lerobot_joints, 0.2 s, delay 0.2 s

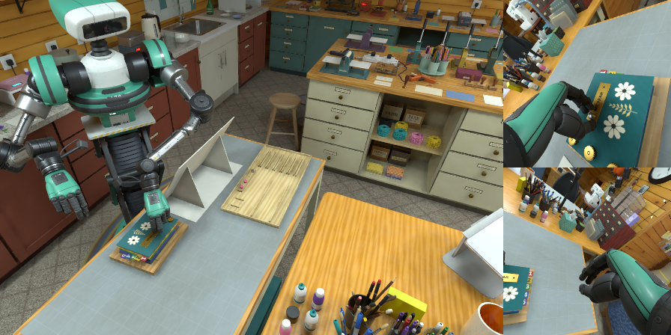R joints 28 41 -16 114 34 -72 19, 551 -234 278, 25 3 -97, 95 17 25, 4, tips 15 37 124, 23 56 126, 6 56 126, -10 40 66, -21 39 60. L joints 69 17 -95 83 33 -63 78, 525 -34 84, -1 -2 -100, -100 7 1, 18, tips 15 -31 124, 24 -63 125, 7 -64 126, -10 -41 64, -22 -39 58. Torso joints 351. Base. Camera 1383 -160 977, -67 41 -61, 52 86 1
{"right_j1.pos": 28.3, "right_j2.pos": 40.9, "right_j3.pos": -16.4, "right_j4.pos": 113.5, "right_j5.pos": 34.3, "right_j6.pos": -72.1, "right_j7.pos": 19.3, "right_grip.pos": 4, "right_thumb_x.pos": 14.6, "right_thumb_y.pos": 37.3, "right_thumb_z.pos": 124.4, "right_index_x.pos": 23.4, "right_index_y.pos": 55.8, "right_index_z.pos": 125.6, "right_middle_x.pos": 6.2, "right_middle_y.pos": 56.3, "right_middle_z.pos": 125.6, "right_ring_x.pos": -9.9, "right_ring_y.pos": 40.3, "right_ring_z.pos": 66.1, "right_little_x.pos": -21.2, "right_little_y.pos": 39.2, "right_little_z.pos": 59.9, "left_j1.pos": 69.4, "left_j2.pos": 17.1, "left_j3.pos": -94.9, "left_j4.pos": 82.8, "left_j5.pos": 33.1, "left_j6.pos": -63.1, "left_j7.pos": 78.4, "left_grip.pos": 18, "left_thumb_x.pos": 15.1, "left_thumb_y.pos": -30.8, "left_thumb_z.pos": 124.3, "left_index_x.pos": 24.0, "left_index_y.pos": -63.0, "left_index_z.pos": 125.4, "left_middle_x.pos": 6.7, "left_middle_y.pos": -63.6, "left_middle_z.pos": 125.7, "left_ring_x.pos": -9.9, "left_ring_y.pos": -40.8, "left_ring_z.pos": 63.9, "left_little_x.pos": -21.8, "left_little_y.pos": -39.1, "left_little_z.pos": 58.1, "t1.pos": 350.9, "forward.pos": 0.0, "left.pos": 0.0, "turn_left.pos": 0.0}

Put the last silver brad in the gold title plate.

{"right_j1.pos": 28.3, "right_j2.pos": 41.0, "right_j3.pos": -16.4, "right_j4.pos": 113.5, "right_j5.pos": 34.3, "right_j6.pos": -72.1, "right_j7.pos": 19.3, "right_grip.pos": 4, "right_thumb_x.pos": 14.6, "right_thumb_y.pos": 37.1, "right_thumb_z.pos": 124.6, "right_index_x.pos": 23.4, "right_index_y.pos": 55.1, "right_index_z.pos": 125.5, "right_middle_x.pos": 6.2, "right_middle_y.pos": 55.5, "right_middle_z.pos": 125.5, "right_ring_x.pos": -10.0, "right_ring_y.pos": 40.6, "right_ring_z.pos": 65.7, "right_little_x.pos": -21.3, "right_little_y.pos": 39.3, "right_little_z.pos": 59.5, "left_j1.pos": 70.4, "left_j2.pos": 17.6, "left_j3.pos": -94.2, "left_j4.pos": 84.0, "left_j5.pos": 34.3, "left_j6.pos": -64.3, "left_j7.pos": 77.6, "left_grip.pos": 26, "left_thumb_x.pos": 15.0, "left_thumb_y.pos": -27.1, "left_thumb_z.pos": 124.3, "left_index_x.pos": 24.0, "left_index_y.pos": -67.2, "left_index_z.pos": 125.4, "left_middle_x.pos": 6.7, "left_middle_y.pos": -67.3, "left_middle_z.pos": 124.8, "left_ring_x.pos": -9.9, "left_ring_y.pos": -40.3, "left_ring_z.pos": 65.8, "left_little_x.pos": -21.6, "left_little_y.pos": -39.1, "left_little_z.pos": 58.6, "t1.pos": 350.9, "forward.pos": -0.1, "left.pos": 0.0, "turn_left.pos": 0.0}
